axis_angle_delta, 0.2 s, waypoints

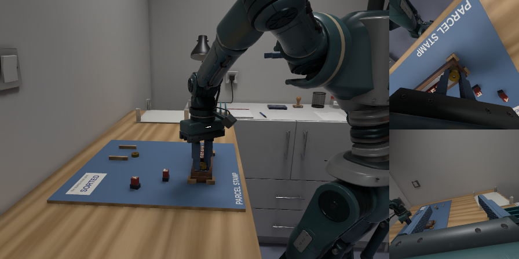R 399 -2 318, 49 87 -7, 87 -49 -4, 110. L 154 455 56, 0 0 -100, -5 100 0, 23. Base. Camera -451 830 363, 83 -48 -29, -50 -87 1

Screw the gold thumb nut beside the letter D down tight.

right position: 0.0 0.0 0.0
left position: 0.1 -0.1 0.0; rotation: -0.78 -0.63 0.04 0.1; gripper: 2.0
base: 0.0 0.0 0.0
